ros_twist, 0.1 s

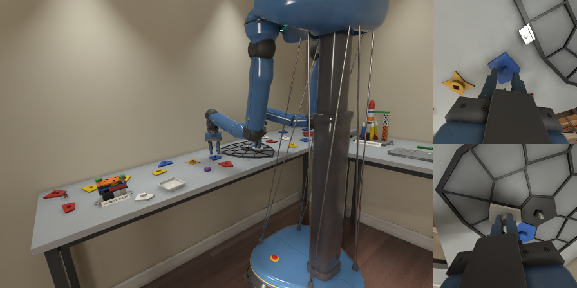R 362 -23 38, 0 0 -100, 91 41 0, 12. L 454 246 40, 0 0 -100, -71 -71 0, 34. Base. Camera -644 957 445, 80 -53 -26, -57 -82 -8

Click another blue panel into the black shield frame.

right_twist: {linear: {x: 0.004, y: -0.019, z: -0.013}, angular: {x: -0.09, y: -0.01, z: -0.09}}
right_gripper: {position: 0.000}
left_twist: {linear: {x: 0.003, y: -0.009, z: -0.002}, angular: {x: 0.00, y: 0.00, z: 0.00}}
left_gripper: {position: 0.034}
cmd_vel: {linear: {x: 0.000, y: 0.000}, angular: {z: 0.00}}
